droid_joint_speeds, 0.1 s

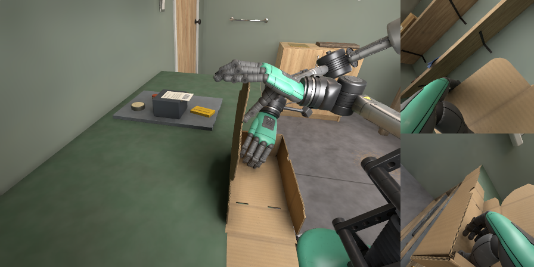R joints 49 33 -62 91 66 -48 -47, 513 -20 19, 31 1 -95, 9 100 4, 29, tips 15 25 125, 21 69 125, 4 70 125, -13 70 121, -27 72 109. L joints 57 37 -73 112 -30 -67 86, 595 54 240, 82 -3 -57, -57 3 -82, 96, tips 15 12 123, 21 -106 124, 4 -106 125, -13 -107 122, -28 -102 104. Torso joints 283. Base. Camera 620 532 425, 9 -85 -51, -99 -11 2

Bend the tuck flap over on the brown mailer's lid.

[0.00, 0.00, 0.00, -0.01, 0.01, 0.00, -0.01, 0.63, 0.000, 0.000, 0.000, 0.000, 0.000, 0.000, 0.000, 0.000, 0.000, 0.000, 0.000, 0.000, 0.000, 0.000, 0.000, -0.24, 0.01, -0.22, -0.10, -1.20, -0.13, 0.58, 0.00, 0.000, 0.000, 0.000, 0.000, 0.000, 0.000, 0.000, 0.000, 0.000, 0.000, 0.000, 0.000, 0.000, 0.000, 0.000, 0.000, 0.000, 0.000, 0.00]
